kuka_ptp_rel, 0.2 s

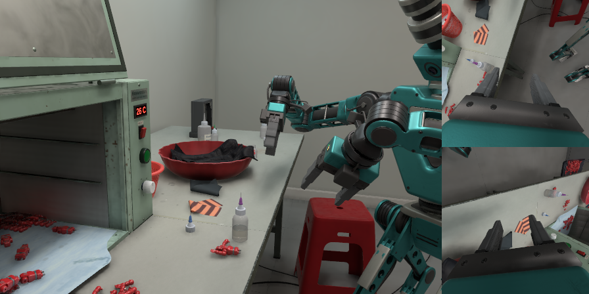R joints 8 73 15 128 91 -84 80, 390 -304 902, 44 35 -83, 54 63 56, 56. L joints 89 34 -81 87 -63 68 -85, 497 25 894, -5 -66 -75, -73 53 -42, 66. Torso joints 46. Camera 1035 559 1150, -47 -85 -23, -88 48 1

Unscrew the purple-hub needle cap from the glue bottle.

R: PTP_REL {A1 13.98, A2 1.81, A3 -15.49, A4 -1.17, A5 -1.22, A6 1.10, A7 6.54}
L: PTP_REL {A1 -1.74, A2 0.83, A3 0.46, A4 0.48, A5 0.63, A6 -3.10, A7 1.75}
